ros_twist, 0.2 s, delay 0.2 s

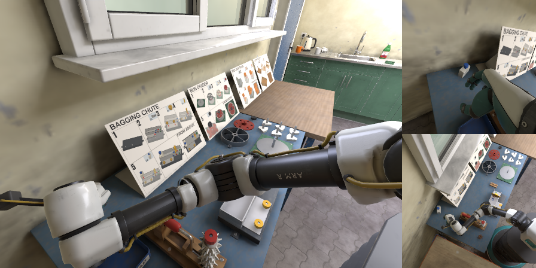R 393 -627 136, 30 -15 -94, -45 -89 0, 42, tips 15 18 124, 24 75 125, 7 76 126, -10 40 66, -22 40 59. Base. Camera 320 -230 586, -52 -66 -55, -80 60 4

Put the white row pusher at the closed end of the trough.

twist: {linear: {x: -0.028, y: -0.141, z: -0.022}, angular: {x: 0.01, y: 0.04, z: 0.00}}
gripper: {position: 0.042}
thumb: {thumb_x: 0.000, thumb_y: 0.000, thumb_z: 0.000}
index: {index_x: 0.000, index_y: 0.000, index_z: 0.000}
middle: {middle_x: 0.000, middle_y: 0.000, middle_z: 0.000}
ring: {ring_x: 0.000, ring_y: 0.000, ring_z: 0.000}
little: {little_x: 0.000, little_y: 0.000, little_z: 0.000}
cmd_vel: {linear: {x: 0.000, y: 0.000}, angular: {z: 0.00}}
